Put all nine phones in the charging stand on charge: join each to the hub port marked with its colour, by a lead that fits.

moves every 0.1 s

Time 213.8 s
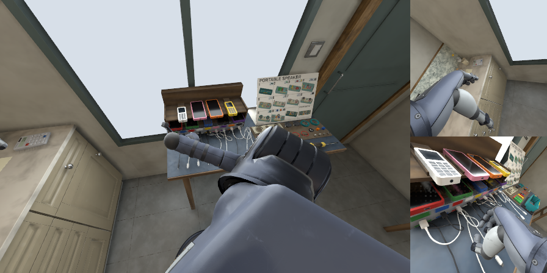C549 R481657365488597522578496563008t518530607i518563608m506543574r490540566l478539560e542624312 L382558299500600500580500439096t515512623i521394624m504394625r487393622l472396602e389556219 E447550

R512496493495484496500
R508498496497490497500
R505499498499494498500
hold
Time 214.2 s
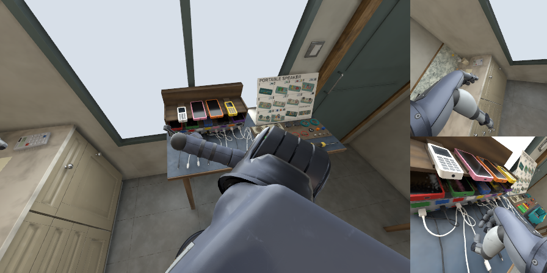C549 R485656363490598515565495576008t518530607i518563608m506543574r490540566l478539560e550621313 L382558299500600500580500439096t515512623i521394624m504394625r487393622l472396602e389556219 E447550

R501500500500499500500
hold
hold
hold
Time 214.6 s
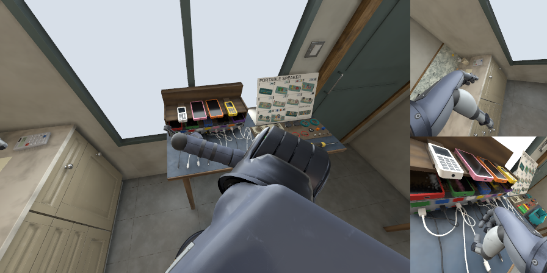C549 R485656363489598515564495577008t518530607i518563608m506543574r490540566l478539560e551621313 L382558299500600500580500439096t515512623i521394624m504394625r487393622l472396602e389556219 E447550

R514500499500498500500t500501499i500499499
R530500499500494500500t500505498i501495498m500501498r500500498l501501498
R543501499500487501500t500501499i500498499m500501500r499500500l501500500e560474498
R550501499501480502500t500505498i501495498m500500498r500500498l500500499e576454503
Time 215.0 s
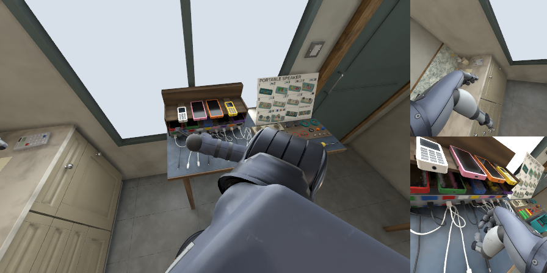C549 R500657362487598513552496585004t518533605i518560606m507544573r490540565l479539559e567616312 L382558299500600500580500439096t515512623i521394624m504394625r487393622l472396602e389556219 E447550

R549500499501477502500t500498501i500502501m500500502r500500501l500500501e575441503
R543500499500476502500e562442495
R538501498500477501500i499503502e550454479
R538502498500475501500e543462465
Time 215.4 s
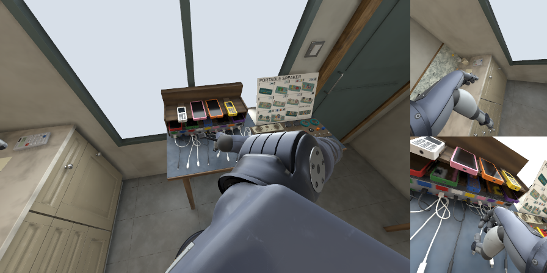C550 R516657362481598508523496597006t518532606i518562607m507544575r490540566l479539559e594592309 L382558299500600500580500439096t515512623i521394624m504394625r487393622l472396602e389556219 E447550

R543503498500472502500e539461459
R544502498500472502500e531461465
R535501499500478502500e518475473
R525501501500484502500e509494474
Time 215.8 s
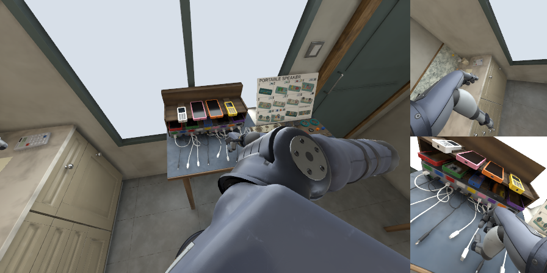C549 R533657361477597499484497599006t518532606i518562608m507544575r490540566l479539560e607577295 L382558299500600500580500439096t515512623i521394624m504394625r487393622l472396602e388556219 E447550

R520502501500486501500e504505475
R519502499500486501500e502506478
R519502499500485501500e501505483
R520502500500485501500e500504490
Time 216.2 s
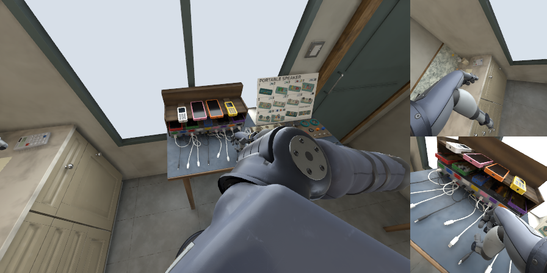C549 R543658361476597493460496592006t518532606i518562608m507544575r490540566l479539560e609579286 L382558299500600500580500439096t515512623i521394624m504394625r487393622l472396602e389556219 E447550

R519502500500485501500e500502495
R518501499499484501500e500502497
R518501500499484501500e497509496
R523502500499478501500e491523495
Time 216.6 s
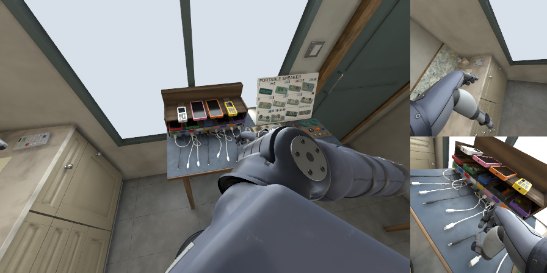C549 R552659361477596486439497579006t518532606i518562608m507544575r490540566l479539560e608581283 L382558299500600500580500439096t515512623i521394624m504394625r487393622l472396602e389556219 E447550

R531503499499470501500e484534503
R534504499498465502500e481532516
R532505499497464502500e485517532
R529507500497464501500
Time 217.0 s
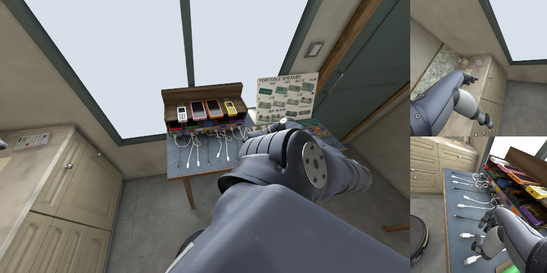C549 R566661360484595474408495539006t518532606i518562608m507544575r490540566l479539560e601593290 L382558299500600500580500439096t515512623i521394624m504394625r487393622l472396602e389556219 E447550

R527508500498465500500
R523508500498469500500
R518508499498473499500
R514506499498478498500e489491531
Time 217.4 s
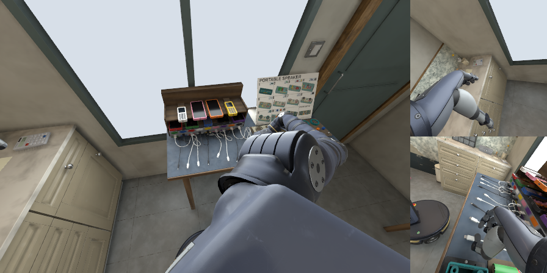C549 R576664359497594467400495496006t518532606i518562608m507544575r490540566l479539560e596591307 L382558299500600500580500439096t515512623i521394624m504394625r487393622l472396602e389556219 E447550

R510505500498485498500e491492524
R506506501499491499500e492497515
R502506500500495500500
R501504499
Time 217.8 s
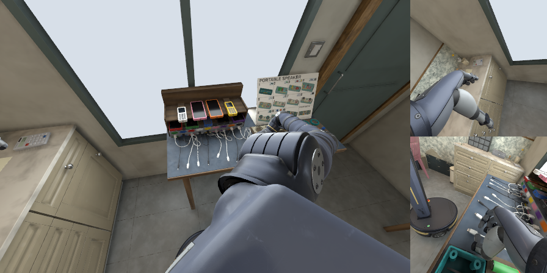C549 R578667359501594466401495484006t518532606i518562608m507544575r490540566l479539560e593589314 L382558299500600500580500439096t515512623i521394624m504394625r487393622l472396602e389556219 E447550

R501502499
R500501500
hold
hold
R497504498500501499500
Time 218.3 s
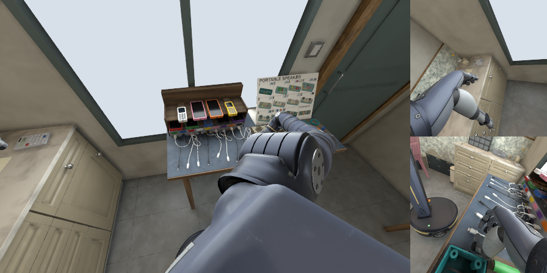C549 R578667359501594466401496484006t518532606i518562608m507544575r490540566l479539560e592590315 L382558299500600500580500439096t515512623i521394624m504394625r487393622l472396602e389556219 E447550

R495509495500503499500
R497511495
R499511498
R500509500
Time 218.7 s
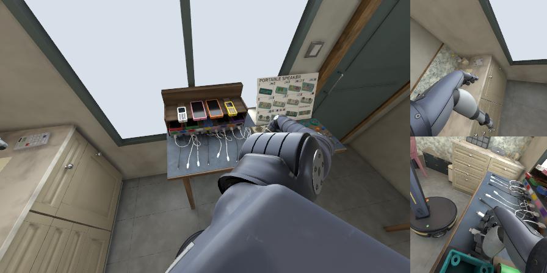C549 R577672358501594466401496486006t518532606i518562608m507544575r490540566l479539560e591592314 L382558299500600500580500439096t515512623i521394624m504394625r487393622l472396602e389556219 E447550

R500507500
R500504500
Rt498500501
hold
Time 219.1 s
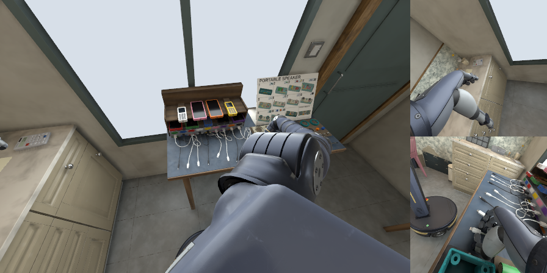C549 R577673358502594466401497486006t519532605i518562608m507544575r490540566l479539560e591593315 L382558299500600500580500439096t515512623i521394624m504394625r487393622l472396602e389556220 E447550

Rt498500502
Rt498503501i500496500
Rt499504501i501495500
Ri501495500
Rt499503501i501495500
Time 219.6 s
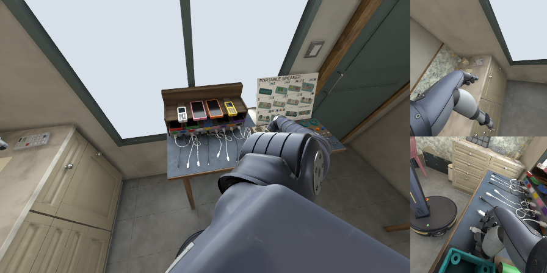C549 R577673358502594466401497486001t519535606i519558608m507544575r490540566l479539560e591593315 L382558299500600500580500439096t515512623i521394624m504394625r487393622l472396602e389556219 E447550

Rt499500500i500498499m500500499
Rt500505497i501495496m500500497r500500497l500500498
Rt500509495i502491494
Rt500510496m500500497r500500497l501500497
R500502499t499510496i501489495m500500497r500500497
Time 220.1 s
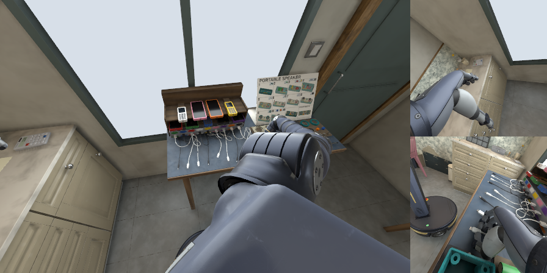C549 R577673358502594466401497486001t519535605i520557607m507544571r490540563l479539557e591593314 L382558299500600500580500439096t515512623i521394624m504394625r487393622l472396602e389556219 E447550

R499500499t500510496m500500497r500500497l501501498
R499499500m500500497r500500497l500500498
R500498500t500511495m500500497r500500497l500500498
R500497500t500509496i502491495m500500497l500500498
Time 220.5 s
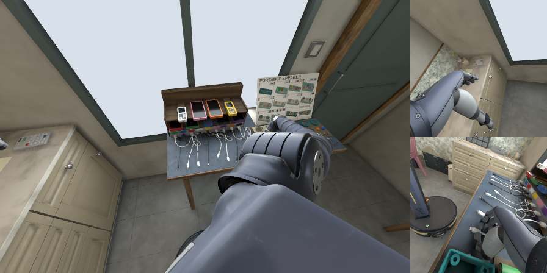C549 R577672358501594466401497486001t518535606i518557608m507544567r490540560l479540554e591593314 L382558299500600500580500439096t515512623i521394624m504394625r487393622l472396602e389556219 E447550

R500496499t500506498i501495497m500500497r500501497l500501498
R500494499t500504498i501496497m500500497l500501498
R500493500
R500493500500503500500m500501498r499501499l500501499
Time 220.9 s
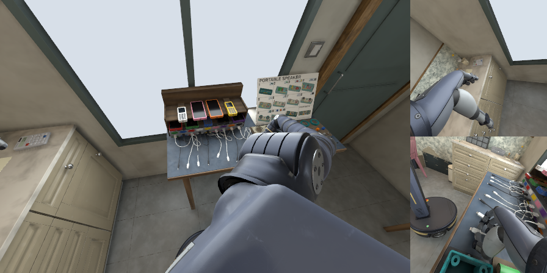C549 R577670358501594466401496486001t518535606i519557608m507544564r490541557l478541552e592591313 L382558299500600500580500439096t515512623i521394624m504394625r487393622l472396602e389556219 E447550

R500492500500507500500l500501499
R501490500500515500500
R501487500500524501500r500502499
R499487500500530501500t500505498
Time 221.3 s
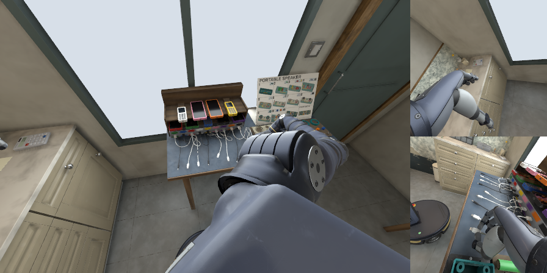C550 R577666358493594466400496509001t518535606i519557608m507545563r490542556l478542551e597590305 L382558299500600500580500439096t515512623i521394624m504394625r487393622l472396602e389556219 E447550

R496488501500532500500e516498463
R492489505500533500500t501506497i501494497e512500462
R487489508500534500500t501507496i501492496e504510460
R484490509500534500500t501508496i502491495e497519459
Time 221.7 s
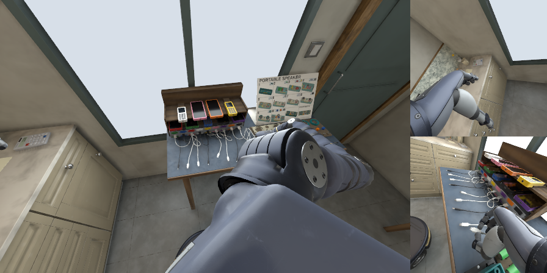C549 R572661361478594473417497556001t518535606i518557608m507545562r490543556l478542551e602592289 L382558299500600500580500439096t515512623i521394624m504394625r487393622l472396602e389556219 E447550

R482491510500534500500t501510495e494519463
R481493511500534500500t501511495i502489494e494513468
R480493511500533500500e490515471
R481494510500534500500t501512494e488516475
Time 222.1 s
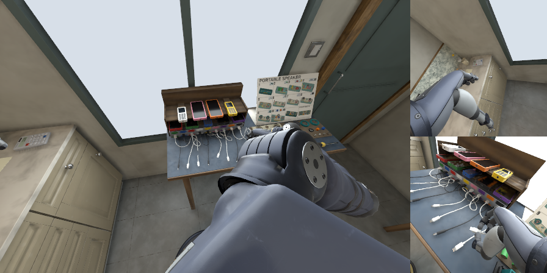C549 R564657366468594487456497590001t518535606i518557608m507545562r490543556l478542551e599599274 L382558299500600500580500439096t515512623i521394624m504394625r487393622l472396602e389556219 E447550

R481495510501534500500i502488493e488515479
R481496510501533500500e480522483
R481496510500534500500e466535486
R482497510500534500500e457540491
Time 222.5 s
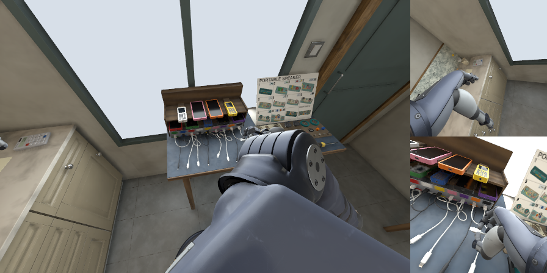C549 R556655371466594505506496600001t518535606i518557608m507545562r490543556l478542551e589610266 L382558299500600500580500439096t515512623i521394624m504394625r487393622l472396602e389556219 E447550

R482498510500534500500e456537499
R481498510499534500500e461529508
R481498511499535499500e468521517
R481498511500535499500e470518525
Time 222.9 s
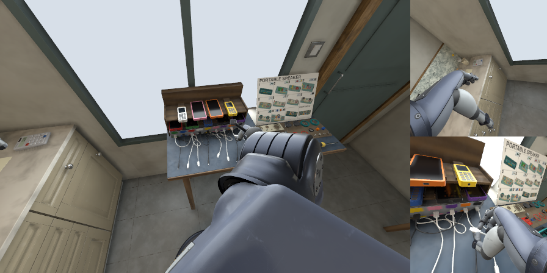C549 R549654376471594520549497587001t518535606i518557608m507545562r490543556l478542551e573623269 L382558299500600500580500439096t515512623i521394624m504394625r487393622l472396602e389556219 E447550

R480498512500534499500e462519529
R480499512499533499500e461516535
R480500511499532499500e459512536
R482500510499529499500e457509532
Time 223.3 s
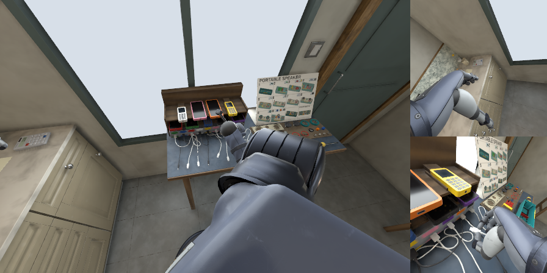C549 R539652382487593533588496546001t518535606i518557608m507545562r490543556l478542551e556630282 L382558299500600500580500439096t515512623i521394624m504394625r487393622l472396602e389556219 E447550

R484500508499524500500
R488501507499518500500
R492501506499512500500t501508496i501492495
R495500507499507500500t501505497i501494497
